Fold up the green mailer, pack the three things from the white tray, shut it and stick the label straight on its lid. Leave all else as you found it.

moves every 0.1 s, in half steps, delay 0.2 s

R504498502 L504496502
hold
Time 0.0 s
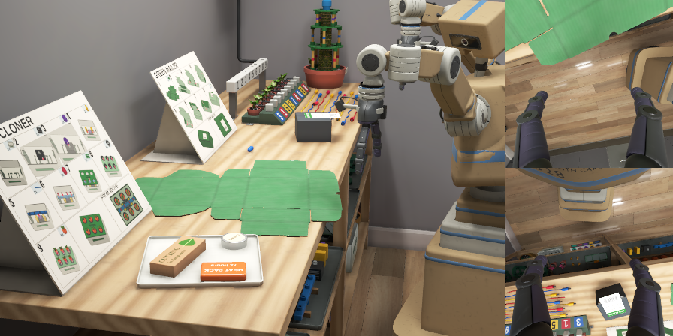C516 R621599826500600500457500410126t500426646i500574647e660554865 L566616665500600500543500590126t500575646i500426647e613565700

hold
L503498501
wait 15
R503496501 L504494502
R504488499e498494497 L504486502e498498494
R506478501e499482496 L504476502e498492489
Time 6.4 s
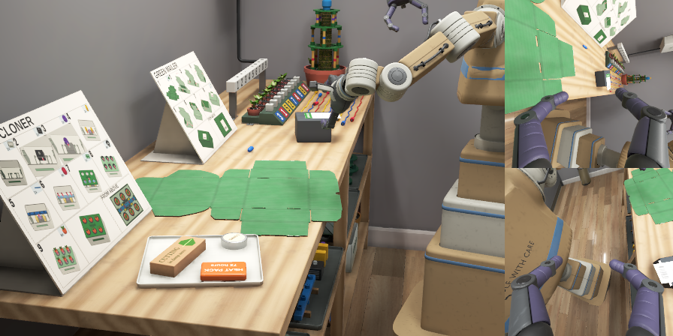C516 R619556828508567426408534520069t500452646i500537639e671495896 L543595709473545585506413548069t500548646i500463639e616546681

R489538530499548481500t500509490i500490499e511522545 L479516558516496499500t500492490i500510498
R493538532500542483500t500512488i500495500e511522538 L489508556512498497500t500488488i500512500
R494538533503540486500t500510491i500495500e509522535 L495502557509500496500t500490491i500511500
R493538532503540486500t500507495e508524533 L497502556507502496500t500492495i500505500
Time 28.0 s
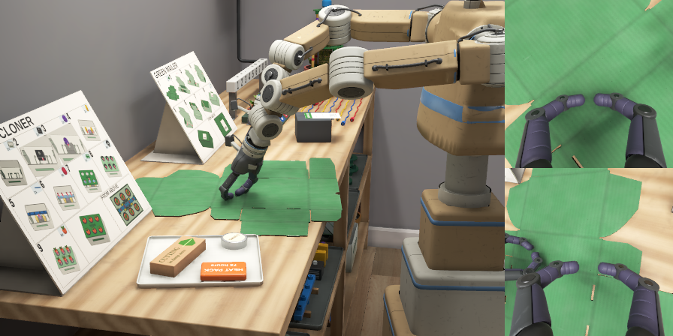C516 R489631720457587475494525597026t500478630i500521631e557548771 L486645682466590529565500576012t500515630i500487630e550559631

R499518462
R499526474500500500500 Li500484507
R501532480
R502532484
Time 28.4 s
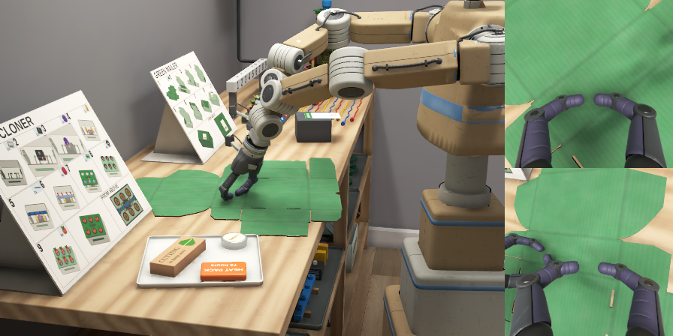C516 R489634710458587475494525597026t500478630i500521631e555551763 L486645682466589529565500576013t500515630i500486630e550559631

R502528489
R500522493 Lt500511507
R501516497 Lt500511506
R502506499
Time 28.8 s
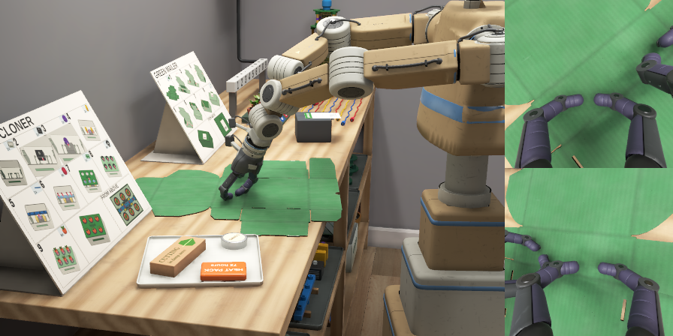C516 R489641707458587475494525597026t500478630i500521631e555556758 L486645682466589529565500576014t500515630i500485630e550559631

hold
hold
hold
R501494502 Lt500510506
R503480508
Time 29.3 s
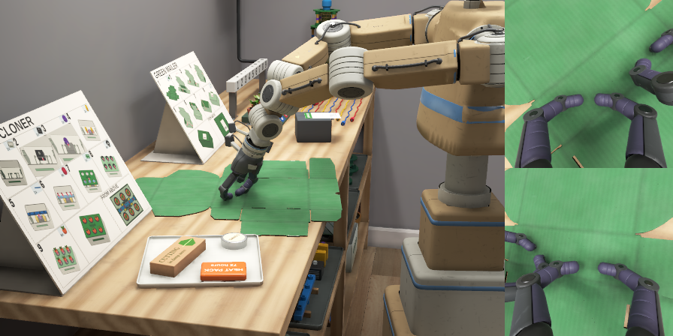C516 R488643706458587475494525597026t500478630i500521631e555557757 L486645682466589529565500576015t500516629i500485630e550559631

R503466515
R502464525 Lt500509506
R504468534 Li500485508
R504472541
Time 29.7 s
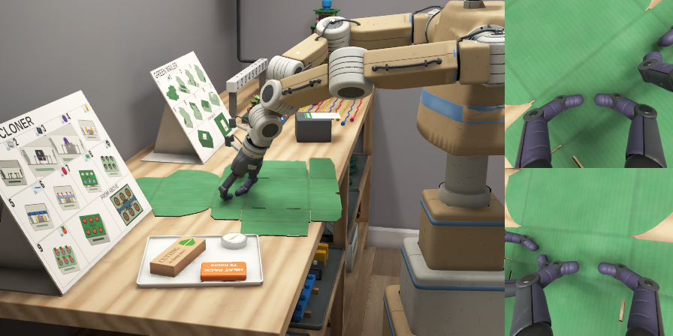C516 R489639708457587475494525597026t500478630i500521631e555555760 L486645682466589529565500576015t500516629i500485630e550559631

R505476543
R504464541503502498500
R508452536506504498500 L509516496
R536454536506504498500 L509494496
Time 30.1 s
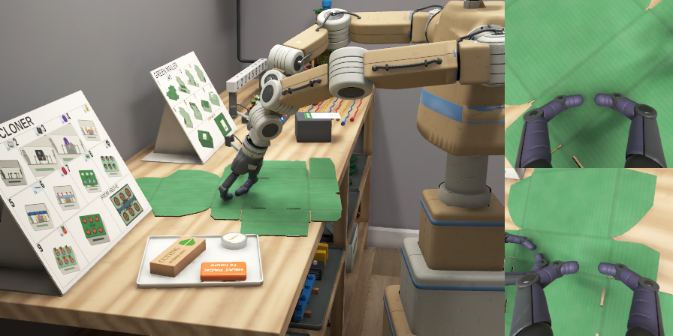C516 R489634717457587475494525597026t500478630i500521631e556550769 L486645682466589529565500576015t500516629i500485630e550559631

R567464539506502498500 L517472496t500508506
R596482541501500497500e533476574 L544464494497500495500t500504503i500490505
R616500542496498498500e543490584 L580468494493500490500t500495497i500504498
R625514534 L607482490488500486500t500492495i500512494
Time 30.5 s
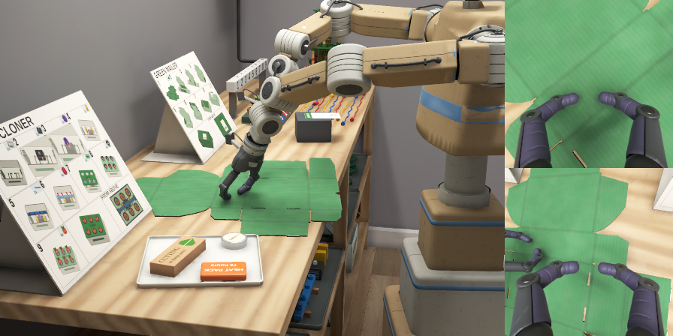C516 R496625726458588480497521598026t500478630i500520631e559542778 L487643682467590528565500576033t500523635i500474637e549556629

R627524523497498499500 L620492488486500483500i500512494
R627534516496498501500 L625498488485500481500i500508496
R619540511 L625498488485500481500i500504498
R590544504497498499500 L626498489485500481500
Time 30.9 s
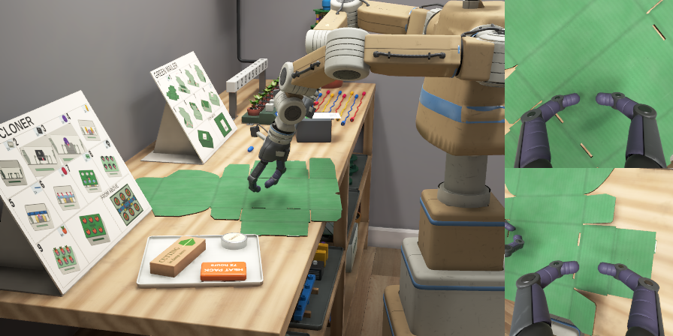C516 R522627733458588477496523597026t500478630i500520631e569542796 L507639680475594522565500576020t500517631i500481633e548547622

R552542498 L616502489486500483500
R527526496 L578518490489500488500
L540532495
L517536496498500497500
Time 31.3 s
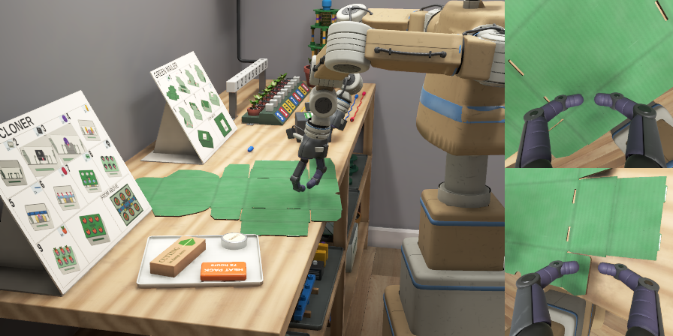C516 R541637735457587475494525597026t500478630i500520631e575551803 L533640678486598512565500576015t500516630i500485631e548544623

L506530498
L503516498
hold
hold
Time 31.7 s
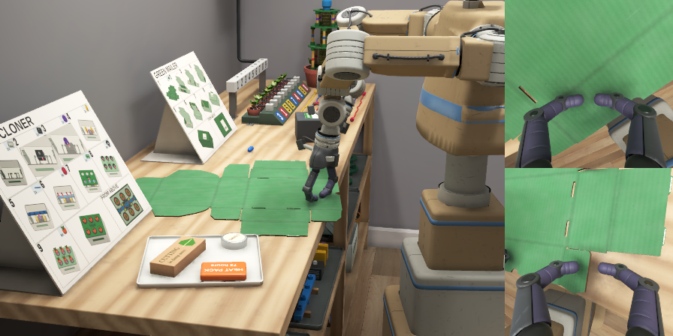C516 R542638735458587475494525597026t500478630i500520631e575552803 L538646678489599509565500576014t500515629i500485629e548548625

hold
Li500500503
R501502497 L502512496t500501503
R501512494 L502516496
R502516489e490508485 Li500499504
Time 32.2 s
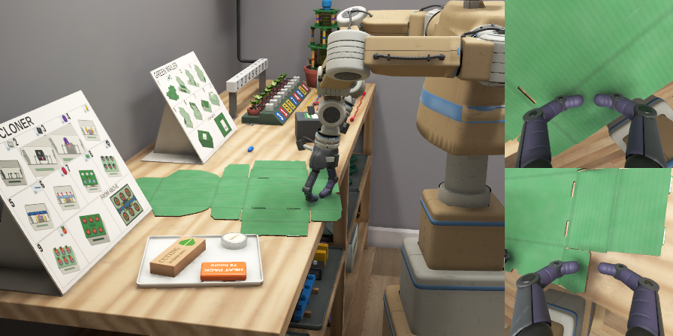C516 R542638735458587475494525597026t500478630i500520631e575552803 L538646678489599509565500576014t500515628i500485629e548548625

R501512480 Lt500501504
R499500474 L502518496
R500490471 Li500499505
R499480474 Lt500501505
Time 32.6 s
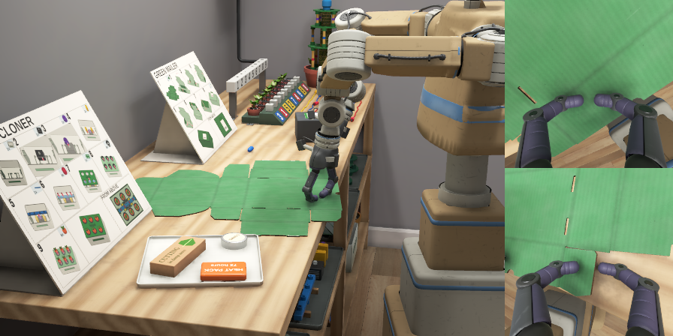C516 R542641733458587475494525597026t500478630i500520631e573553800 L538646678489599509565500576014t500515628i500485629e548549625

R498472472
R499468470 Li500499505
R499468467 L502518496t500502505i500499505
R500472464i500501500
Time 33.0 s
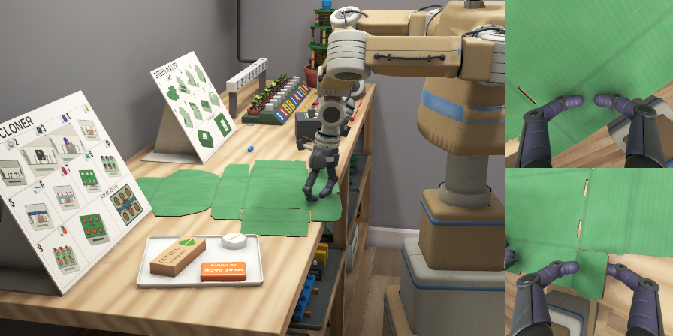C516 R541638727458587475494525597026t500478630i500521631e568551794 L538646678489599509565500576014t500515629i500485629e548549625

R499476460 Li500499506
R498484458 Lt500503506
R497490456i500499499
R498496455i500498499
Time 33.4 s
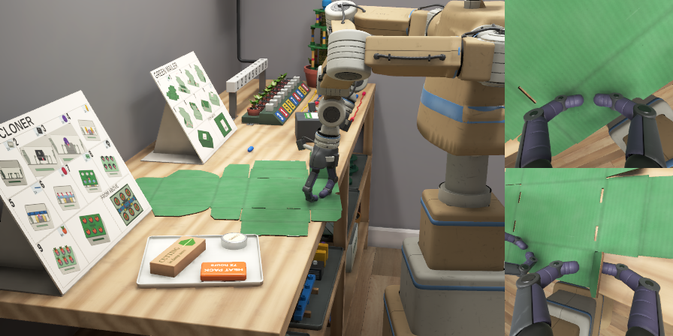C516 R541632720458587475494525597027t500478630i500522631e562546785 L538646678489599509565500576013t500515629i500485630e548548625

R497504453 Li500498505
R498514458i500497499
R499524467 Lt500503505i500497505
R501530477
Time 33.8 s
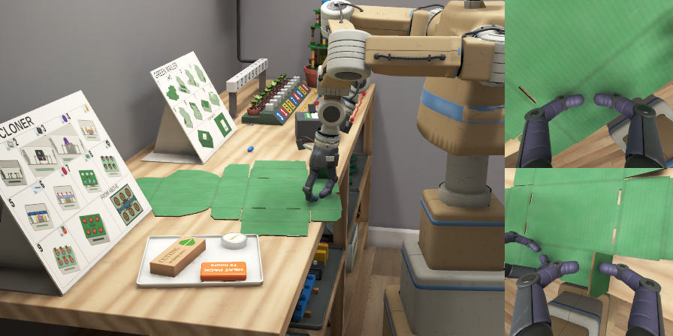C516 R540632710458587475494525597028t500478630i500523631e558545774 L538646678489599509565500576013t500515630i500486630e548548625

R502532484i500498500
R501530487e499520484
R500528490e499520488
R501520494i500501501 Lt500503504i500496505
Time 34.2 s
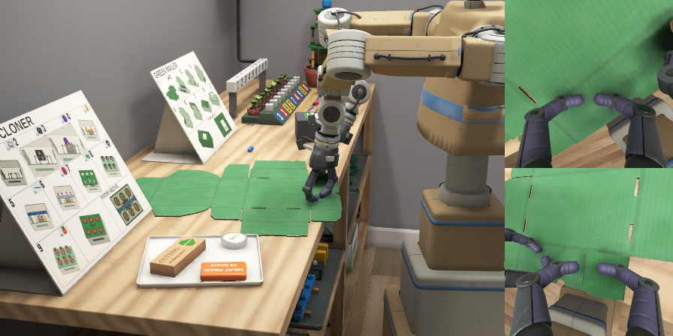C516 R540638704458587475494525597025t500478630i500520630e556551768 L538646678489599509565500576013t500515630i500485630e548548625

R502508499500500500500
R502502499i500502502
Ri500503502
Ri500504503 Lt500504504i500496506
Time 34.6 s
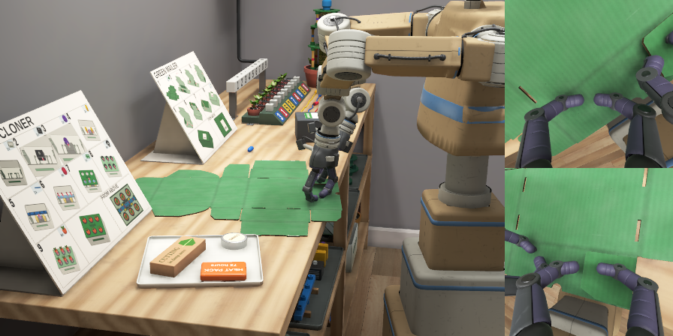C516 R540643703458587475494525597023t500478630i500518629e556554767 L538646678489599509565500576013t500515630i500485630e548548625

hold
R502494503i500504503 Li500495506
R502478511i500505504
R503464522 Lt500503504
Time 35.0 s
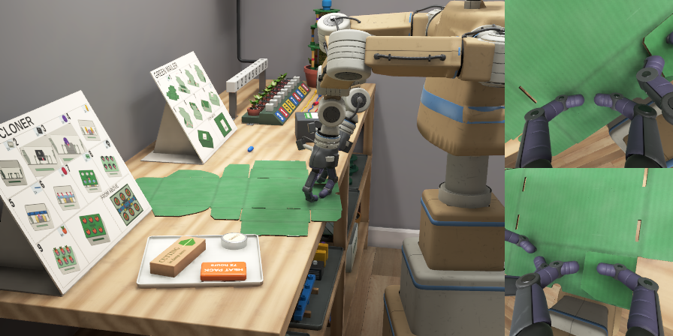C516 R540642703458587475494525597024t500478630i500519629e556554766 L538646678489599509565500576013t500516629i500486630e548548625

R504462531 Li500494506
R503470537i500501500
R504478541i500500499 Li500493506
R504472541503500501500i500498498
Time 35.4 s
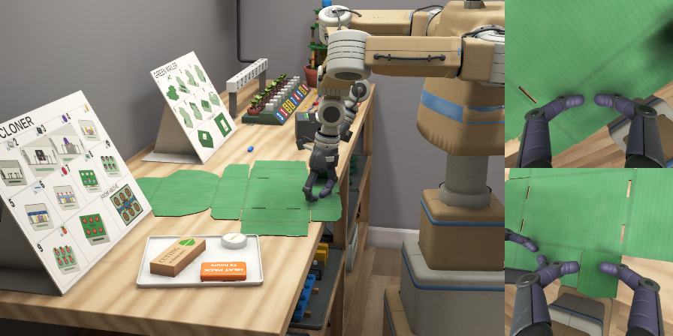C516 R540636709458587475494525597028t500478630i500523633e557549771 L538646678489599509565500576013t500516629i500486630e548548625

R503456537506502498500 Li500493507
R483452536508504497500 L503504498i500493507
R450462537505504494500 L503480498
R419482541501500494500 L483464500502500503500
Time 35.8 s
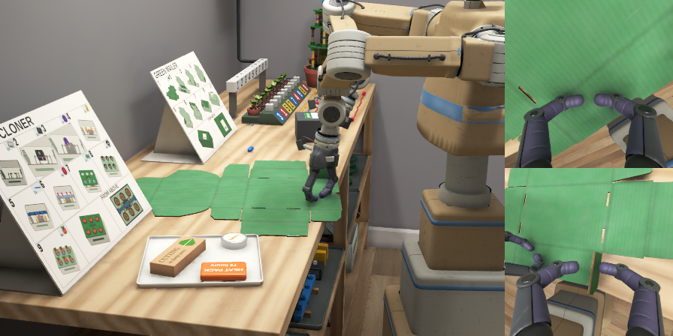C516 R540629718458588477495523597027t500478630i500522631e560543780 L538646678489599509565500576013t500515629i500486630e548548625

R402504545495498496500e525512548 L446464503507500507500t500499499i500498500
R397524551493496500500 L416476504511500512500t500497498i500504496
R399536554492496506500 L395488506513500515500t500497497i500505495
R401546553491496508500 L385496505514500517500i500504496
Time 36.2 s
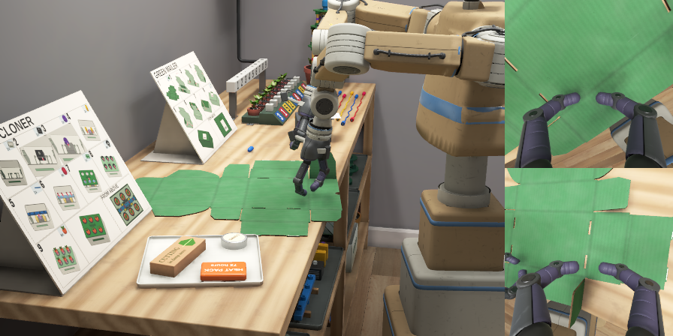C516 R521627727462589477496524597027t500478630i500521631e565540789 L530640678486598512565500576021t500518632i500480635e548545623

R401550546493498507500 L384498507514500517500
R409548533495498506500 L379498507515500519500
R432538514 L384500507514500517500
R459526504 L407506505513500515500
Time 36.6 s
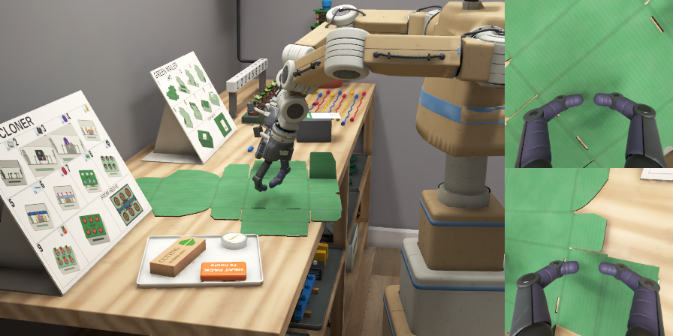C516 R499638738459587471493529595026t500478630i500521631e566550791 L504639680475594522565500576014t500515630i500484631e548547623

R484510498 L452522501
L483534500503500505500
L498534501
L503524498
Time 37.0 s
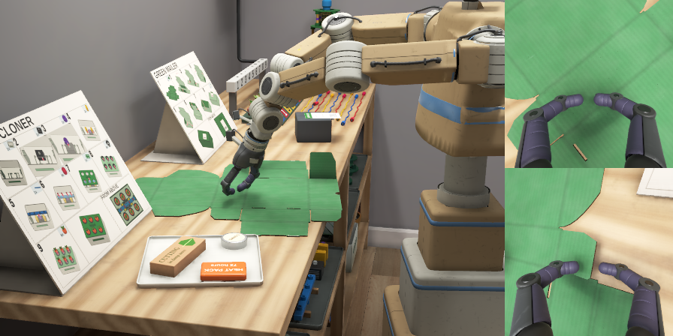C516 R490642739459586470492530595026t500478630i500521631e563555786 L487643681468590528565500576014t500515630i500485631e549555628

L505514497t500501501
L507514496500500500500
Li500500502
Lt500501503
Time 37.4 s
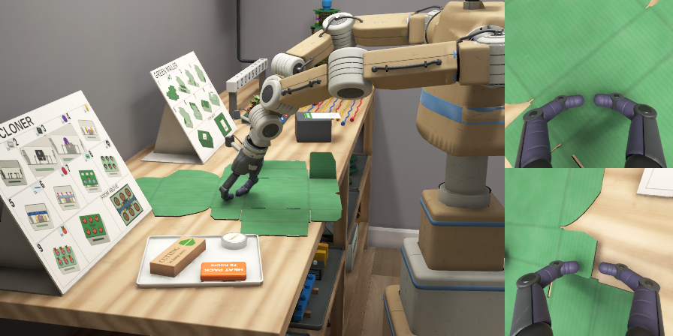C516 R491642739458586470492530595026t500478630i500521631e563555786 L486646682466590529565500576013t500515628i500485629e550559631

L508512497i500499503
R502500496 L508514497t500501504
R500508493 L508516497i500499504
R498508489 L507518496
R500504486 Lt500502504
